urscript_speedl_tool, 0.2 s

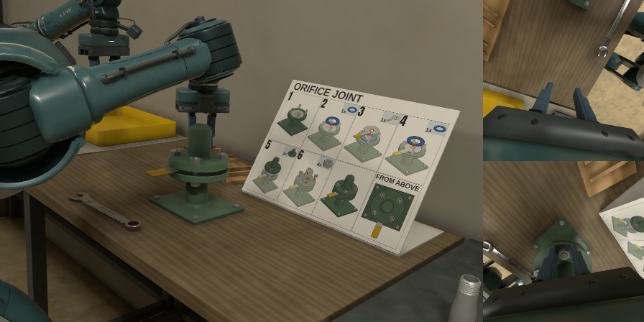R -69 283 1100, 1 100 0, 96 -1 27, 27. L -309 190 1204, 0 100 0, -61 0 -79, 40. Base. Camera 412, 2 28 96, 100 -8 0

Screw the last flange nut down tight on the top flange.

speedl(in_tool([0.000, -0.012, 0.004, 0.01, -0.01, -2.26]), a=5) # right
rq_move(192) # right
speedl(in_tool([0.000, 0.000, 0.000, 0.00, 0.00, 0.00]), a=5) # left
rq_move(161) # left
set_base([0.000, 0.000, 0.00])
